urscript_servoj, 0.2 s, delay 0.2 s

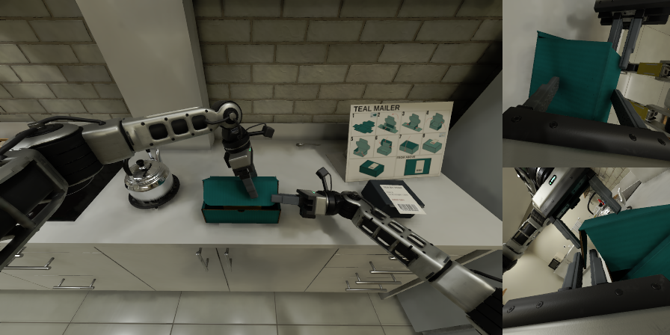R joints 21 39 -39 90 -38 58 -59, 420 -66 951, 6 100 7, 77 -1 -64, 13. L joints 83 19 -87 80 -80 78 -30, 464 -6 965, -14 -31 -94, -99 1 15, 87. Torso joints 443. Base. Head 0 41. Camera 124 0 1324, 75 0 -66, 0 -100 0
servoj([0.3712, 0.6837, -0.6860, 1.5634, -0.6657, 1.0077, -1.0336]) # right
rq_move(225) # right
servoj([1.4530, 0.3325, -1.5158, 1.3965, -1.3955, 1.3644, -0.5231]) # left
rq_move(54) # left
set_torso([0.443])
set_base([0.000, 0.000, 0.0000])
set_head([0.0003, 0.7216])

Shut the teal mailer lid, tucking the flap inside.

servoj([0.3589, 0.7467, -0.6630, 1.5248, -0.6093, 1.0846, -1.0629]) # right
servoj([1.4497, 0.3318, -1.5174, 1.3934, -1.3980, 1.3622, -0.5251]) # left
set_torso([0.445])
